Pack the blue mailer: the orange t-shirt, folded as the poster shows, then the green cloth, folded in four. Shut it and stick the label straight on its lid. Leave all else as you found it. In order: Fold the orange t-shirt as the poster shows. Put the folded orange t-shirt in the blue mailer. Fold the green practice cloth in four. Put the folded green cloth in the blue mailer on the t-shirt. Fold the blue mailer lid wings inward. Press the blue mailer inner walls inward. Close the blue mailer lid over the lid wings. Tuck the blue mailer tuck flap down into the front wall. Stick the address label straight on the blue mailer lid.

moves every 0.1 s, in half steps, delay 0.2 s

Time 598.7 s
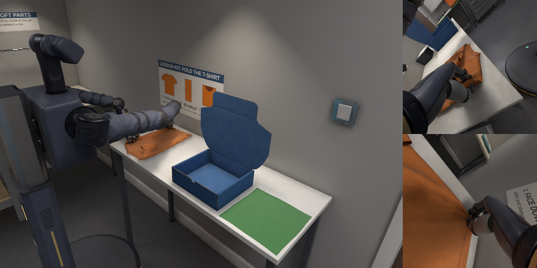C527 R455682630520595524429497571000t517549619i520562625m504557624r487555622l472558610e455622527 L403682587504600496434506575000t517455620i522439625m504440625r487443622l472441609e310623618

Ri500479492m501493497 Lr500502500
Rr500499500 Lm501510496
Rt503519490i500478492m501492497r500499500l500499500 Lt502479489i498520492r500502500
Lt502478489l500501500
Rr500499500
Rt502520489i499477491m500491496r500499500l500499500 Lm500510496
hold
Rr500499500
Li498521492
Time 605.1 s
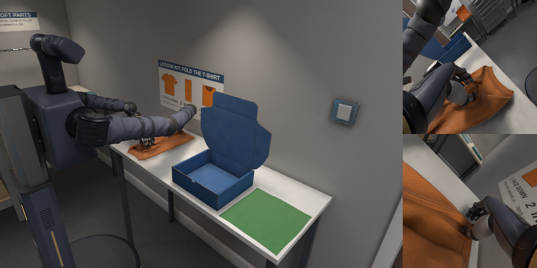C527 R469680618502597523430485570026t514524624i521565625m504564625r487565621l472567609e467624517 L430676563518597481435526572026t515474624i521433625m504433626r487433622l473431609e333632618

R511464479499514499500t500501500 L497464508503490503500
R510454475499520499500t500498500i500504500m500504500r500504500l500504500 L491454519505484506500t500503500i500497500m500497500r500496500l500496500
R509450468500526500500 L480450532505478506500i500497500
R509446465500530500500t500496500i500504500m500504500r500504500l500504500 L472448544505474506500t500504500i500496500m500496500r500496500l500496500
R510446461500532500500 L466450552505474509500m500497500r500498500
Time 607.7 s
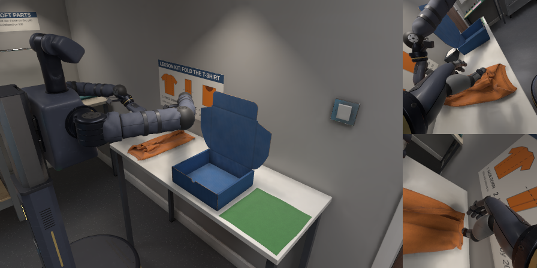C527 R474659603511598518460488591036t514521624i521572625m504573625r487573622l472575609e484607495 L422656577515599492416517551040t572417589i526364604m504362615r484373613l464397601e321618621

Lt494496498m500493493r500496496l499494494
R500498500500504500500 L501502499r500498498l499496495
R500498500500508500500 L504508496499502499500
R500500500499512501500i500501500 L507514493497504497500
R500500500497516503500 L508518490496504496500
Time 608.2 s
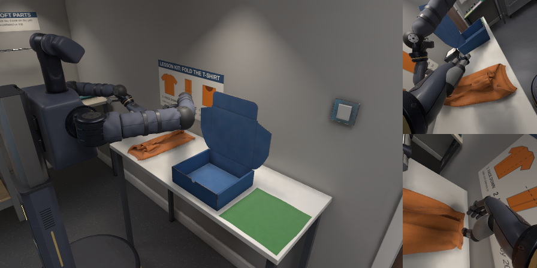C527 R474659604511598518462488592036t514521624i521572625m504573625r487573622l472575609e485606495 L422657577515598492416517551030t556396574i527356597m505347602r483355598l460378586e321618621

R499500501497518503500t501499500m500501500r500501500l500501500 L508520490496502496500
R499502501499520501500 L509522492497504497500
R500504503498522504500t500499500i500501500m500501500r500501500l500502500 L510522491496504496500
R500504503498524504500t500499500m500501500e495480510 L512524489496504493500
R500504503497524503500t500499500i500501500m500501500r500501500 L512526489497504494500e507514499
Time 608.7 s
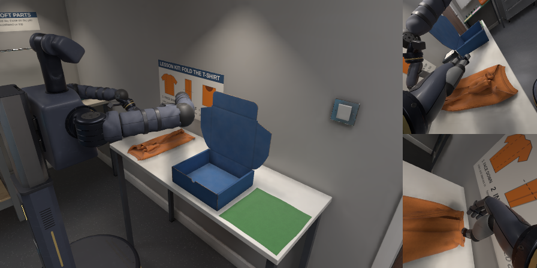C527 R474659604511598514478489597038t515520624i521573625m504573625r487574622l472576609e484603496 L425662575518598488418522553030t556396575i527356597m505346602r483355598l460377585e323623620

R500504503497526503500t500499500 L511526488496506496500
R501506501496528504500t500498500i500501500m500501500r500502500l500501500 L512526489495506494500
R503508503497528506500m500501500 L511530488496506493500
R501508504498528504500i500502500m500502500l500502500 L512530489496506493500
R501510504497528503500t500499500 L512530489495506494500
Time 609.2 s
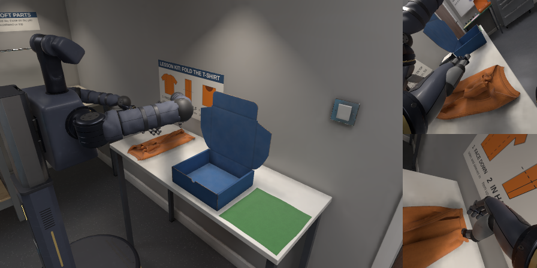C527 R474661604510599508503492600041t515519624i521575625m504575625r487576622l472577610e482599499 L428669571523596483422529556030t556396575i527356597m505346602r483355598l460377585e325628619

R501510504496528504500t500499500r500501500 L512530489495506494500
R501512504496530504500 L511530488496506493500
R504512504498530504500t500498500i500501500m500501500r500501500l500501500 L509530489496504493500
R503512506498528504500t500499500r500501500 L509528489495504494500
R504512504497526506500e488500519 L510528491496506496500
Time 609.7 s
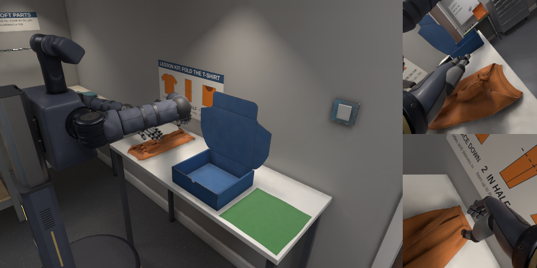C527 R475664605508600502531495595044t515517624i521576625m504576625r487577622l472579610e480600504 L432678568528593477428536559030t556396575i527356597m505346602r483355598l460377585e327636617

R503516506498524504500e486498521 L509528492496506496500
R507518507498522504500e486504521 L509526492496504496500
R508520509498522504500e488514516 L507524493496504496500
R508518509500520503500 L507522493496504496500
R508520509500520503500 L507524493496504496500
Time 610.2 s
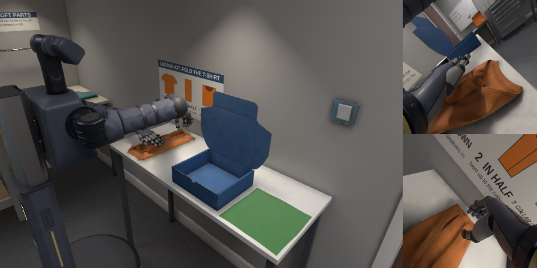C527 R476668607503600499553499585046t515517624i521577625m504577625r487578622l472580610e476601509 L434685565531591472432542561030t556396575i527356597m505346602r483355598l460377585e329643613

R509520510500518503500 L506522495497504497500
R508520509499516501500 L506518495497504497500
R507516507499514501500 L504516496
R505514506500512503500 L503514497499502499500
R504510504500510503500 L503508497
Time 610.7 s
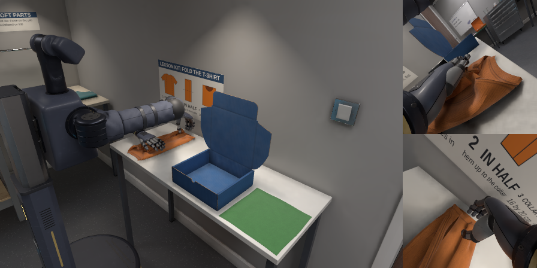C527 R478674610500600498567501574046t515517624i521577625m504577625r487578622l472580610e473606514 L436691564532589467436546562030t556396575i527356597m505346602r483355598l460377585e331649610

L501504499
hold
hold
hold
hold
R500500500
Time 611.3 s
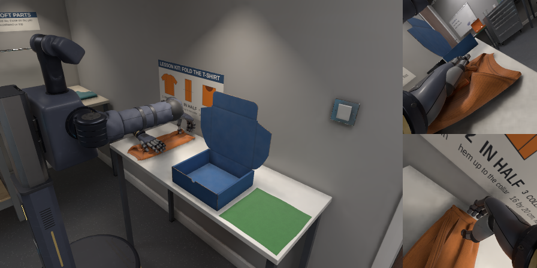C527 R479675610498600498571502571046t515517624i521577625m504577625r487578622l472580610e471607515 L437693563533588467437547562030t556396575i527356597m505346602r483355598l460377585e331650609

R500502500 L501500501
hold
L500500500
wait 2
L500506500
L500514500
L500518500
L500518500
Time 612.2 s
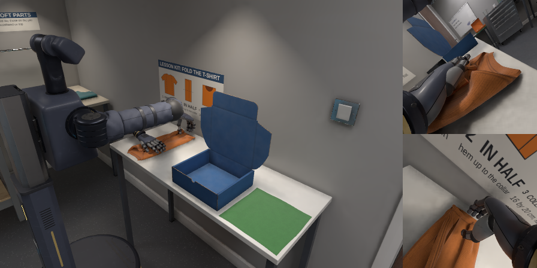C527 R479676610498600498571502571046t515517624i521577625m504577625r487578622l472580610e471607515 L437694564533589467437547562030t556396575i527356597m505346602r483355598l460377585e331651609

L499520499
L499518499
L500514500
L500514500
R501500501 L499514499
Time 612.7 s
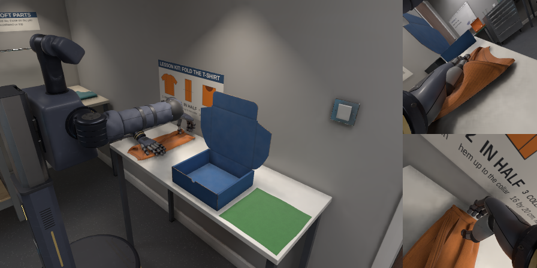C527 R479676610499600498571502571046t515517624i521577625m504577625r487578622l472580610e471607515 L437698564533588467437547562030t556396574i527356597m505346602r483355598l460377585e331653607

L499516499t499500500
hold
L499516499
Lt501500500
L499518499
L499518499500500497500t502501501
hold
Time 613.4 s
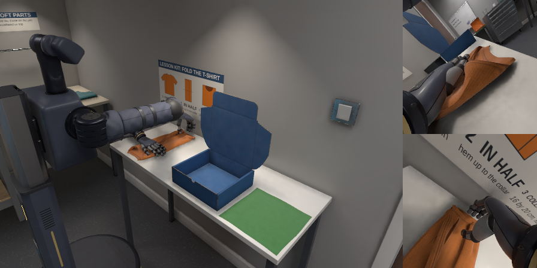C527 R479675610499600498571502571046t515517624i521577625m504577625r487578622l472580610e471607515 L437699564532589467437546562030t555396573i527356597m505346602r483355598l460377585e332653607

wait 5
Lt500501501
hold
hold
Lt501501501
hold
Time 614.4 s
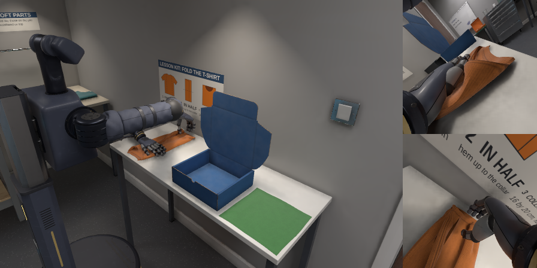C527 R479675610499600498571502571046t515517624i521577625m504577625r487578622l472580610e471607515 L437698564532588466437547562030t555396574i527356597m505346602r483355598l460377585e332653607

R501506501
R503516500
R503522500501500499500
R503526500
R501526499
R503524500501500499500
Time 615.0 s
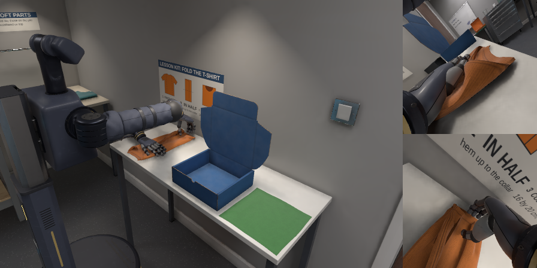C527 R479679610499600499571501570046t515517624i521577625m504577625r487578622l472580610e471609515 L437698564532588466437547562030t555396574i527356597m505346602r483355598l460377585e332653607

R501518501 Lt500501501
R500514500 Lt499500501
hold
R503512500t501500500
R503510500 Lt499500500
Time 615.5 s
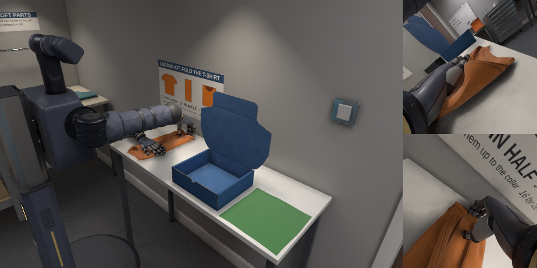C527 R479682610500600500571500571046t514516624i521577625m504577625r487578622l472580610e471611516 L437698564532588466437547562030t554396575i527356597m505346602r483355598l460377585e332653607

hold
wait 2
Rt501504500i500499500m500499500r500495500l500495500 Lt500501500
Rt501513499i499494500m500497500 Lt499500500
Rt502522496i499489499m500494499r500495500
R503508500t502523495i500489498m500493499r500497500l501497500 Lt498499500
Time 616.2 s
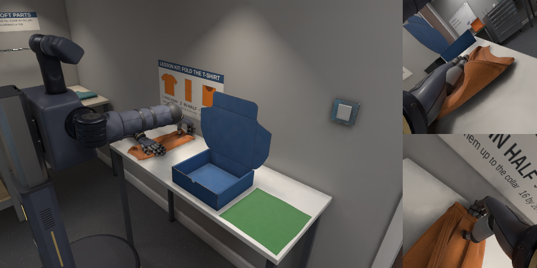C527 R479682610500600500571500571043t515518624i521576625m504576625r487574622l472576610e471611516 L437698564532588466437547562029t551395574i527356597m505346602r483355598l460377585e332653607

Rt502519495i500489498m500492499r500495500l501495500
R500506500t500506499i500495499r500494500l500493500 Lt499500500
R500508500t499497502i500498501r500494500l500494500 Lt500500501
Rt499493503i500501501m500499501r500495500l500495500
Rt499493503m500499501r500496500l500496500 Lt502501501
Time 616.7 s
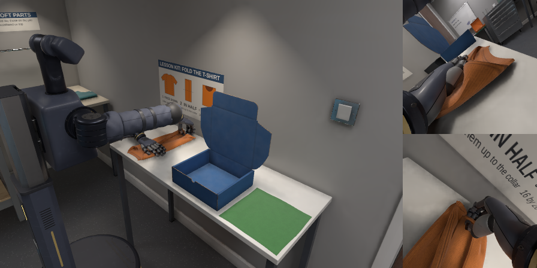C527 R479682610500600500571500571009t516540620i521562623m504566623r487567622l472568610e471611515 L437698564533588467437547562028t549394574i527356597m505346602r483355598l460377585e332653607

Rt499494502i500502501r500496500 L500518500
Rt500494502i500503501m500500501r500499500
R501510499t500492502i500504501m500502501r500503500l500503500
Rt499489502i500506501m500504501r500507500l500507500
Rt499489502i500506501m500505501r500508500l500508500
R501510501t499489502i500506501m500505501
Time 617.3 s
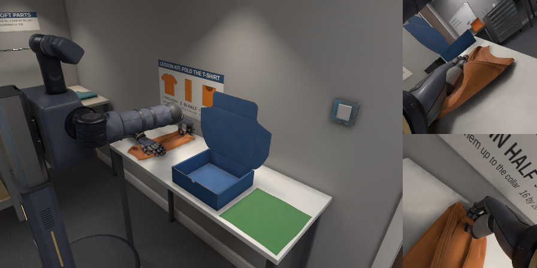C527 R479682610500600500571500571017t516534623i521565625m504566625r487564622l472566610e471611515 L437698564533588467437547562029t551395574i527356597m505346602r483355598l460377585e332653607

Rt500490502i501505501
R500510500t500490501m500503500
Rt500491501
R501510499t500501500i500499500m500499500r500494500l500494500
Rt501508499i500496499m500497500
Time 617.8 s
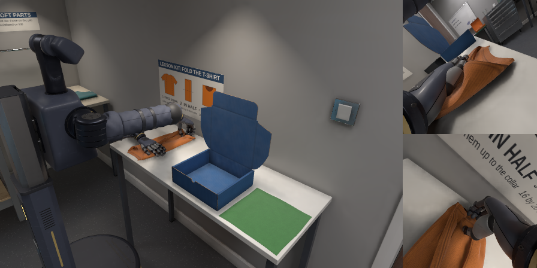C527 R479682610500600500571500571031t515525624i521571626m504571625r487571622l472573610e471611515 L437698564533588467437547562029t551395574i527356597m505346602r483355598l460377585e332653607

Rt501515497i499492498m500495499
R503508500t502519495i499490498m500495499
Rt502521493i499489497m500494498r500499500
R501508501t501513495i500493498r500498500l500498500
Rt500504499i500497499m500497500r500497500l500497500
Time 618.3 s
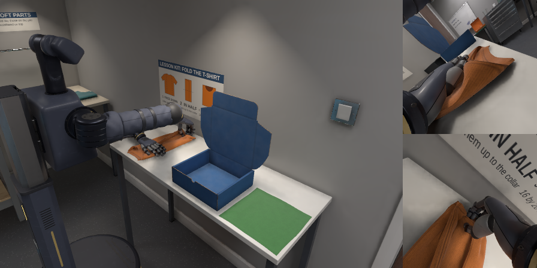C527 R479682610500600500571500571008t516541621i520562624m504566624r487565622l472567610e471611515 L437698564532588466437547562029t551395574i527356597m505346602r483355598l460377585e332653607

R501508501t499498501i500499500m500500501r500497500
Rt499495502i500501501r500497500l500497500
Rt499493503
R500510500t499495502m500501501r500498500
hold
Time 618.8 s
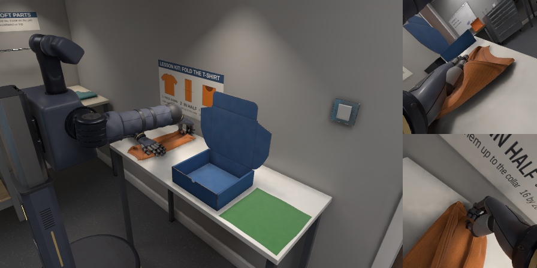C527 R479682610500600500571500570005t516541621i520560623m504562623r487561622l472563610e471611515 L437698564533588467437547562029t551395574i527356597m505346602r483355598l460377585e332653607

Rt500503499i500498500m500499500
R501510501t501511496i500494499m500497500
Rt503520491i500489497m500494499l501499500
R500508500t503521490i500488496m500494499r500499500
Rt503522489i500487495m500494498r500498500l500498500
Rt503522489i499486495r500497500l500497500
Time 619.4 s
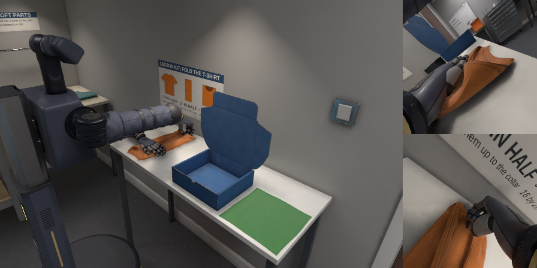C527 R479682610500600500571500570000t516544621i521558624m504558623r487560622l473562610e471611515 L437698564533588467437547562029t551395574i527356597m505346602r483355598l460377585e332653607

Rt503522488i499485494m501495498
Rt503522488r500498500l500498500
Rt503523488i499484494r500498500
Rm500495498l500499500
hold
R503508500i500483494m500494498l500499500
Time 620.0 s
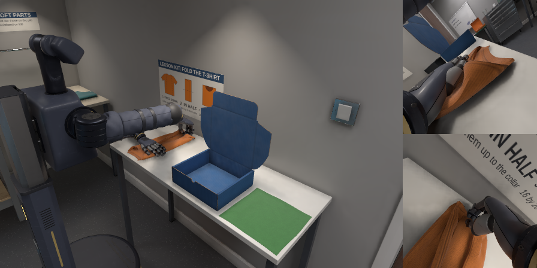C527 R479682610500600500571500571000t515546621i519559624m504557623r487556622l472558610e471611515 L437698564533588467437547562029t551395574i527356597m505346602r483355598l460377585e332653607

Rr500499500
Rt504523487l500499500
Rt504524487i500482493
Rr500499500l500499500
Rm500494498
R501504501
R501494501
R500482500t503524487r500499500l500499500
R500472500i499482493
R499468499t504525487
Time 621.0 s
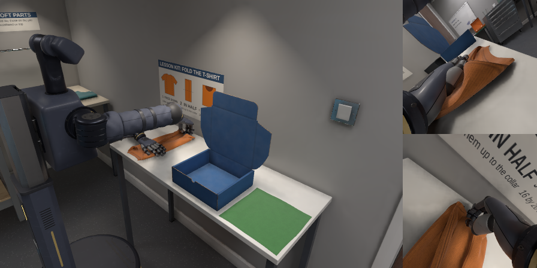C527 R479681610500600500571500570000t516546621i521558625m504556624r487554622l472556610e472610515 L437698564533588466437547562029t551395574i527356597m505346602r483355598l460377585e331653607

R497468497m501494497
R496466498r500499500
R494462497i497481492m501493497l500499500
R490460492e506466492 Lt501500500
R486462488501498499500t504524486e509466489
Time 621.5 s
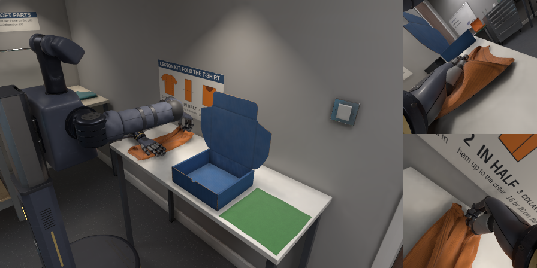C527 R478671609500600500571500570000t516547621i523558625m504556624r487553622l472555610e473605513 L437698564533588467437547562029t551395574i527356597m505346602r483355598l460377585e331653607

R485460484503500497500
R482460484 Lt499500500
R478462482501500499500
R478464479
R477468478503500497500 Lt500501501
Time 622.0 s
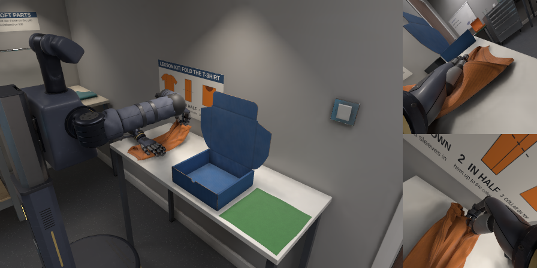C527 R473660605502600502571497571000t515547621i521558625m505556624r487553622l472554610e476597509 L437698564533588467437547562029t552395573i527356597m505346602r483355598l460377585e331653607

R477470478502500496500m500493497
R474474477500500497500
R474476477503500497500e505476485 Lt499500501
R474480475503500497500e505478485
R474482475503500497500e505482485
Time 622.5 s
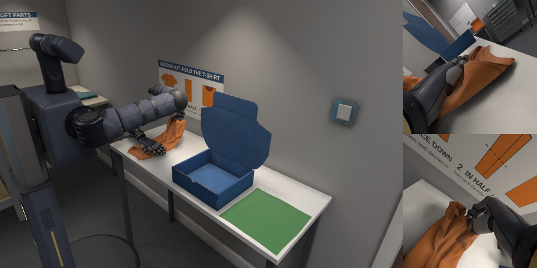C527 R466651599505600505571493570000t515547621i521558625m504556624r487553622l472554610e478591504 L437698564532588467437547562029t551395574i527356597m505346602r483355598l460377585e332653607

R473484476 Lt501500500
R474486477501500499500 Lt501501500
R477488478503500497500
R478492479
R480494481500500497500
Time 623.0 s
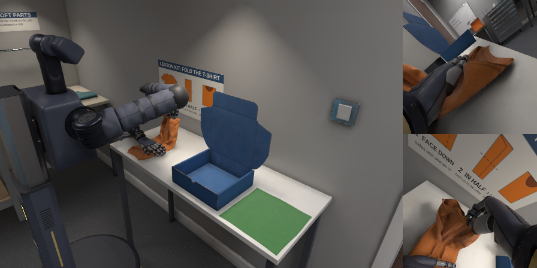C527 R458646591508599508570489570000t515547621i521558625m504556624r487553622l472554610e479587501 L437698564533588467437547562029t550395574i527356597m505346602r483355598l460377585e332653607

R482494484500500497500
R488496489
R496500496 Lt502501501
hold
hold
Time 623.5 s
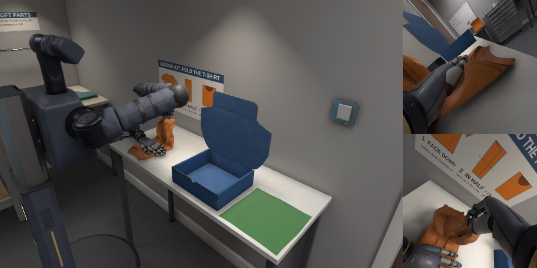C527 R454644587510599509570487570000t515547621i521558625m504556624r487553622l472554610e479586500 L437698564532589467437547562029t550395574i527356597m505346602r483355598l460377585e332653607

hold
hold
R500504503
hold
hold
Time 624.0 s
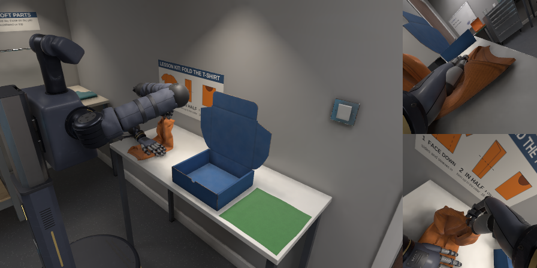C527 R454644587509599509570487570000t515547621i521558625m504556624r487553622l472554610e479586501 L437698564532589467437547562029t551395574i527356597m505346602r483355598l460377585e332653607

hold
hold
hold
hold
hold
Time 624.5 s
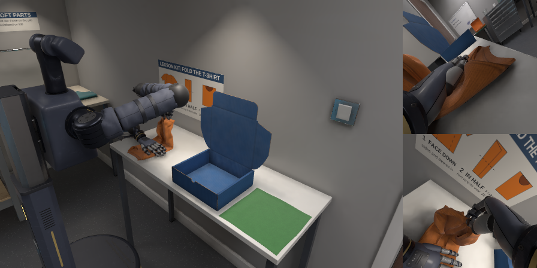C527 R453644587509599509570487570000t515547621i521558625m504556624r487553622l472554610e479586501 L437698564532589466437547562029t551395574i527356597m505346602r483355598l460377585e332653607

hold
hold
hold
hold
hold
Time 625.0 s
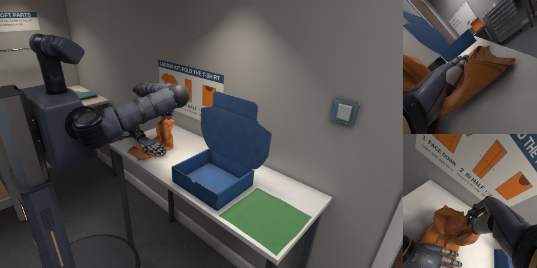C527 R453644587509599509570487570000t515547621i521558625m504556624r487553622l472554610e479586501 L437698564532589466437547562029t551395574i527356597m505346602r483355598l460377585e332653607

hold
hold
hold
hold
L499514499
